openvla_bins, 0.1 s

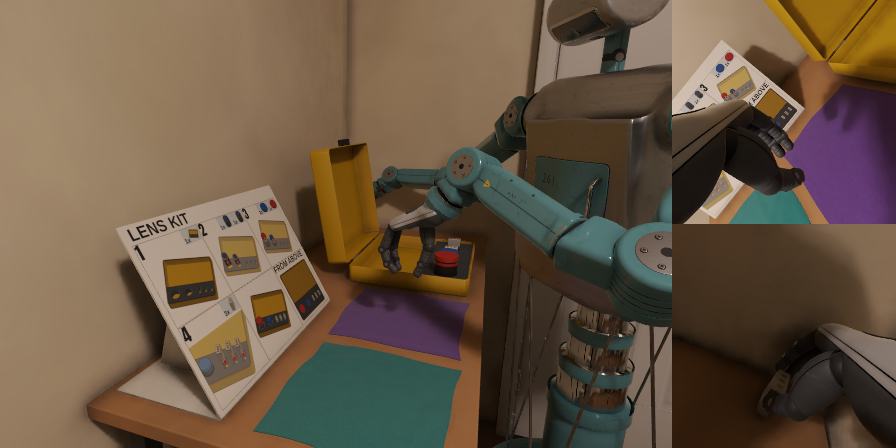R 55 -22 1560, -33 94 11, -82 -34 46, 32, tips 15 24 124, 21 71 125, 4 71 125. L 134 82 779, -5 97 26, 84 18 -52, 27, tips 15 -26 124, 21 -67 125, 4 -68 126. Base. Camera 407, 0 -97 -24

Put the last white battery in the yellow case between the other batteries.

128 120 125 128 128 128 46 128 128 128 128 128 128 128 128 128 128 128 128 128 128 128 71 128 128 128 128 128 128 128 128 128 128 128 128
